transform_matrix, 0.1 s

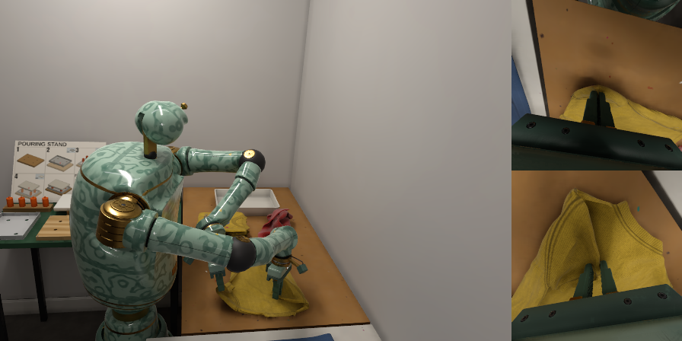R 501 23 18, -2 -5 -100, -37 -93 6, 14. L 315 -35 69, 19 4 -98, -20 98 0, 2. Base. Camera 441 -1140 878, -3 94 -34, 100 6 7
right matrix: 0.928 -0.371 -0.017 0.501 -0.372 -0.927 -0.053 0.023 0.004 0.056 -0.998 0.018; gripper: 0.014
left matrix: -0.962 -0.199 0.187 0.315 -0.195 0.980 0.037 -0.035 -0.190 -0.001 -0.982 0.069; gripper: 0.002
base: 0.000 0.000 0.000

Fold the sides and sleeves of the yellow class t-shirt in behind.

right matrix: 0.929 -0.371 -0.016 0.502 -0.371 -0.927 -0.054 0.025 0.005 0.056 -0.998 0.017; gripper: 0.011
left matrix: -0.962 -0.198 0.187 0.315 -0.194 0.980 0.037 -0.035 -0.190 -0.001 -0.982 0.069; gripper: 0.000
